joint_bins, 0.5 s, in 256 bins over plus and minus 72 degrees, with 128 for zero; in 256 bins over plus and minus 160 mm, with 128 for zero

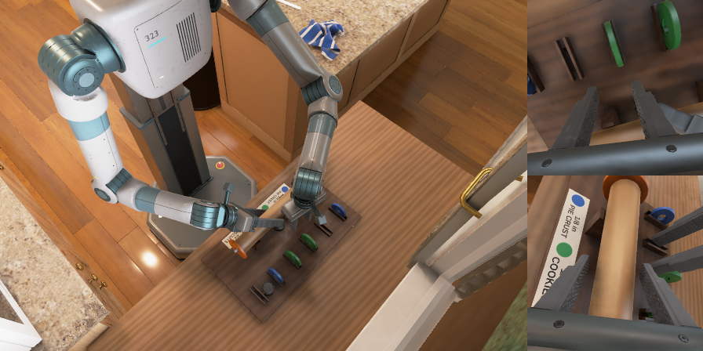R joints -1 12 -17 111 -136 69 -82, 500 -29 70, 35 68 -65, 88 0 47, 72. L joints 47 13 -65 86 -133 98 51, 577 23 78, 0 1 -100, -18 -98 -1, 48. Torso joints 900. Base. Camera 839 -405 1248, -34 35 -87, 72 70 -1

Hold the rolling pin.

128 128 128 128 128 128 128 78 128 128 128 128 128 128 128 95 128 128 128 128
